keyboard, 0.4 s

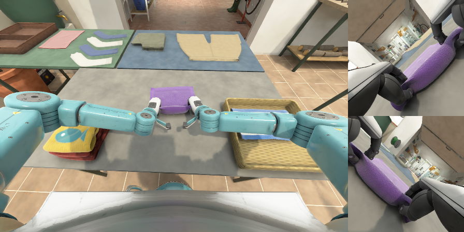R 91 503 387, -5 93 36, -13 -37 92, 8, tips 17 39 121, 21 62 123, 4 64 123. L -84 502 378, 2 93 37, -3 37 -93, 10, tips 17 -39 121, 20 -63 124, 4 -64 123. Base. Head 0 56. Camera 1329, 0 83 56, 100 0 0

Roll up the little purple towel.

R> k1 x8 thumb -2 -16 7 index 0 9 5 middle 0 2 2 L> r1 w1 k1 x10 thumb -2 13 6 index 0 -7 4 middle 0 -2 2
